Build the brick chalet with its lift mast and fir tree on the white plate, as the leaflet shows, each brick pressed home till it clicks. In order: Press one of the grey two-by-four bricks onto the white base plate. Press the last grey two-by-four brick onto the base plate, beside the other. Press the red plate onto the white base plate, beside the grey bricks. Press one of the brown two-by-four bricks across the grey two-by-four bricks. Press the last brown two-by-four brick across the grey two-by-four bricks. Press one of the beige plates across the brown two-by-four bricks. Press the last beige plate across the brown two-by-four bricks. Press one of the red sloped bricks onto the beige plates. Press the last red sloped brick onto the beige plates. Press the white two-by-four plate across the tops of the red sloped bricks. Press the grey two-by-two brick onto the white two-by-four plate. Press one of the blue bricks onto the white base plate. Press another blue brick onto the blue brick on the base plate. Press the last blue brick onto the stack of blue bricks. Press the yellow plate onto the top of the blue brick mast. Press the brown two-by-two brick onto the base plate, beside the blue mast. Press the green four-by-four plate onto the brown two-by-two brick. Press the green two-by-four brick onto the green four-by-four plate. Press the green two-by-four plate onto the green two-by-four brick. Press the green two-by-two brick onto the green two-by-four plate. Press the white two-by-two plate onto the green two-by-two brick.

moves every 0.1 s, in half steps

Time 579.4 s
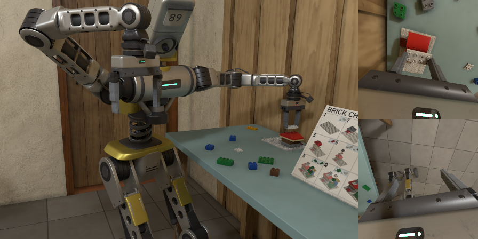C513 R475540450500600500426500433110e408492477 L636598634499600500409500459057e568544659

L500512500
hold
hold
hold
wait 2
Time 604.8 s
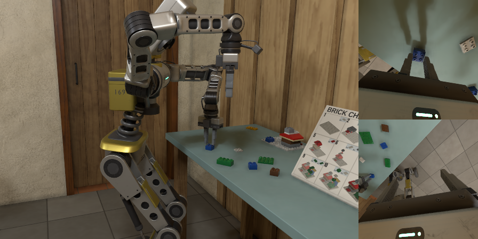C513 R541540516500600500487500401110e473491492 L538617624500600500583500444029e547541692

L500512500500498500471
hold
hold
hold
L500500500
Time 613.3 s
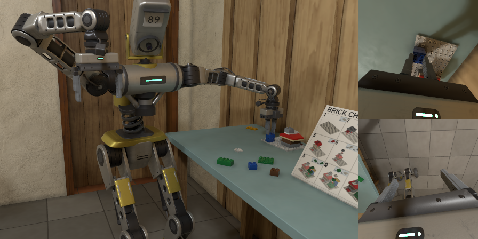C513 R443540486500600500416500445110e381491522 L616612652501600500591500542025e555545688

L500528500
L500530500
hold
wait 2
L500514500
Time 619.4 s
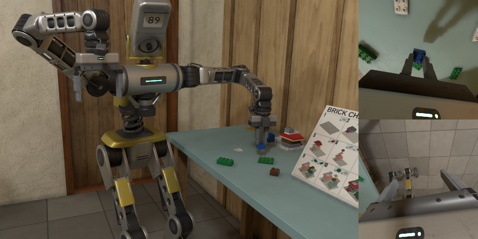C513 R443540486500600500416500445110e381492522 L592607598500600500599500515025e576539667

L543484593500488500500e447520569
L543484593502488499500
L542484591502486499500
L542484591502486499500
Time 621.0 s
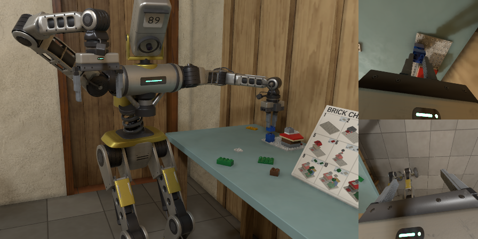C513 R443540486500600500416500445110e381492523 L617603652500600500591500541025e555545689

hold
hold
hold
L501508497
L501516497500498500500
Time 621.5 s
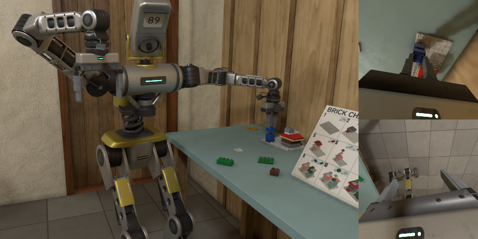C513 R443540486500600500416500445110e381492523 L617604651500600500591500541025e555545688

L500514500
L500508500
L500508500e496506501
L500510500e496508501
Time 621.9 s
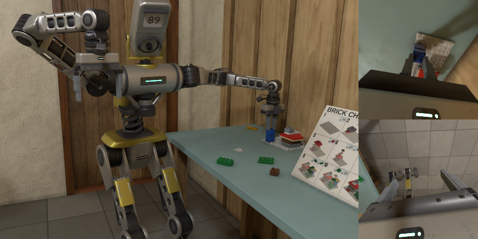C513 R443540486500600500416500445110e381492523 L617606651500600500591500542025e555545688

L501518502
L501528502
L501534502
L501528502
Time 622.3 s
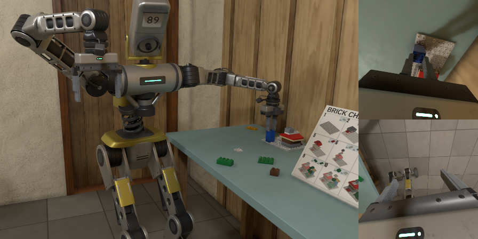C513 R442540486500600500416500445110e381492522 L617608651501600500591499542025e555545688

L501530502500500500500
hold
hold
L501514502
L501502502501500502510
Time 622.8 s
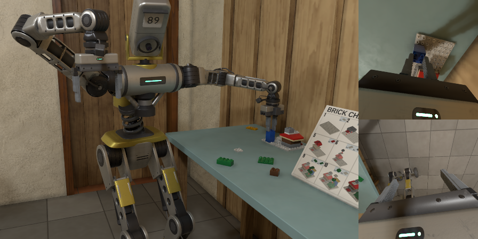C513 R443541486500600500416500445110e381492522 L617608651501600500591499542028e555545688

L501498502500500500507
L498496501
L500480504
L499468515500498500500e491502505
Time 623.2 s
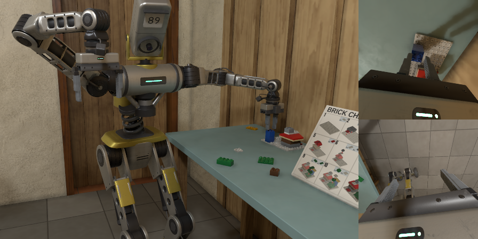C513 R443540486500600500416500445110e381492523 L617605652501600500591499542032e554545689

L495478549500492500500e474506516
L489496585500486500500e460508523
L486510601501484502497e455510523
L489518602500484500500
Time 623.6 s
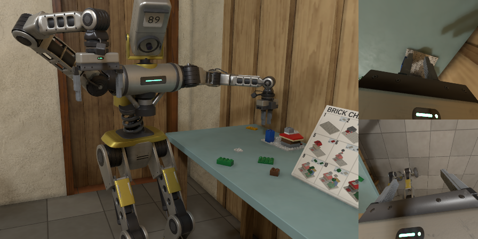C513 R443540486500600500416500445110e381491522 L614604671500600500586500551029e547547693

L489524602500484500500
L487526603500484500500e469506514
L486524601500484500500e474510510
L488524600500484500500e485508506
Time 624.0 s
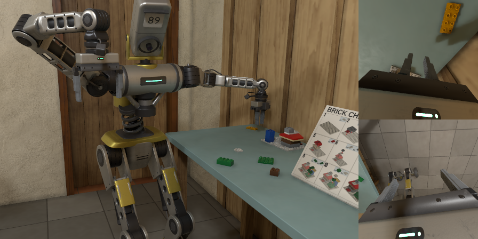C513 R443540486500600500416500445110e381492522 L611610694500600499579500562029e540548696

L488524600502486499500e488510502
L489524598502486499500
L489522585500486500500
L492516569500488500500
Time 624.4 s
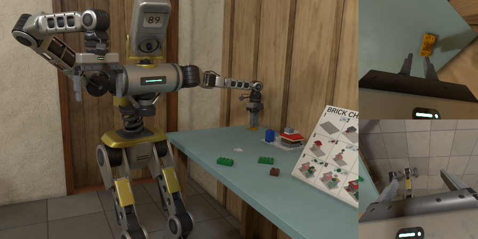C513 R443540486500600500416500445110e381492522 L609615714500600499572500570029e539550696

L494510547
L498506529502496499500
L500504513
hold
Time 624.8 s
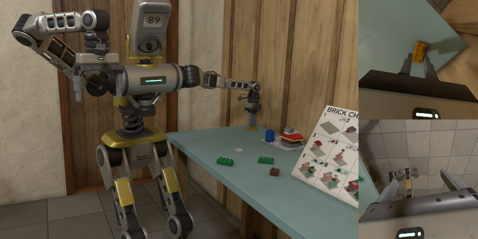C513 R443540486500600500416500445110e381492522 L608616719500600500570500572029e541550695

hold
hold
hold
L501508502
L501518502
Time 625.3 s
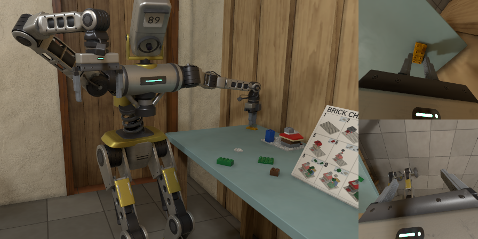C513 R443540486500600500416500445110e381492522 L608617719501600500570500572029e541550695

L501524502501502502500
L501526502
L502520499
L502512499
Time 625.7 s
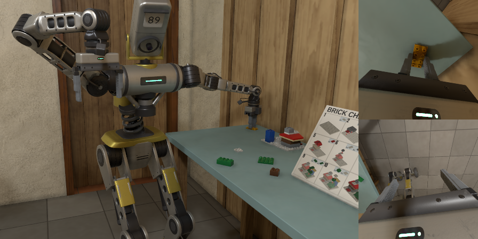C513 R443540486500600500416500445110e381492522 L609622719500600500570500571029e543552694

hold
hold
L498502501500500500471
hold
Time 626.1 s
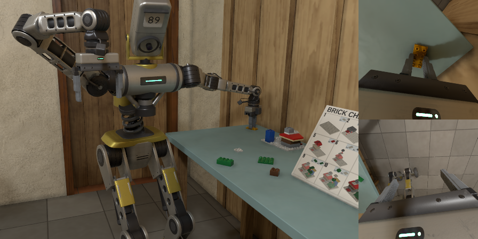C513 R443540486500600500416500445110e381492522 L609622719500600500570500571025e543553694

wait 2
L500500500
L499486498
L500468489500502500500
L504462458500506500500e482492509
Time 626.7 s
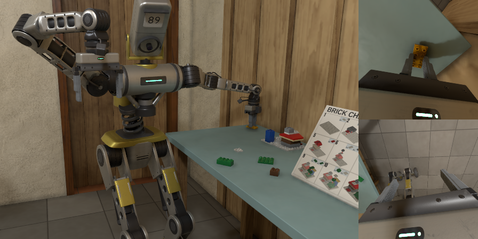C513 R443540486500600500416500445110e381492522 L609619718500600500571500571025e542551695

L509464426500510500500
L512468412500514500500
L511470409498514501500
L510472407498514501500
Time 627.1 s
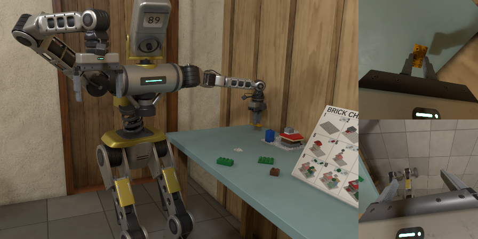C513 R443540486500600500416500445110e381492522 L611611700500600501577500564025e539548696

L510472407498514501500e509496497
L511472409500514500500e519498493
L513470408500514500500e526494490
L511470409498514501500e527496488
